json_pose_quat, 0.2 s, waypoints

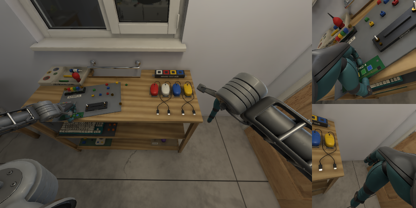R 578 39 236, 0 0 -100, 100 0 0, 96, tips 15 -12 123, 21 106 124, 4 106 125, -13 107 122. L 170 680 6, -10 4 -99, -60 -80 3, 22, tips 16 -20 106, 17 -72 108, 6 -43 74, -10 -40 66. Camera 216 49 627, 46 40 -80, 66 -76 0
{"right": {"position": [0.578, 0.039, 0.236], "rotation": [0.000, -0.707, -0.707, 0.000], "gripper": 0.096, "thumb": [0.015, -0.012, 0.123], "index": [0.021, 0.106, 0.124], "middle": [0.004, 0.106, 0.125], "ring": [-0.013, 0.107, 0.122]}, "left": {"position": [0.170, 0.680, 0.006], "rotation": [0.004, -0.946, 0.319, 0.056], "gripper": 0.022, "thumb": [0.016, -0.020, 0.106], "index": [0.017, -0.072, 0.108], "middle": [0.006, -0.043, 0.074], "ring": [-0.010, -0.040, 0.066]}}

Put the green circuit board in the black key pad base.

{"right": {"position": [0.578, 0.040, 0.236]}, "left": {"gripper": 0.021, "index": [0.017, -0.069, 0.107], "middle": [0.006, -0.043, 0.073]}}
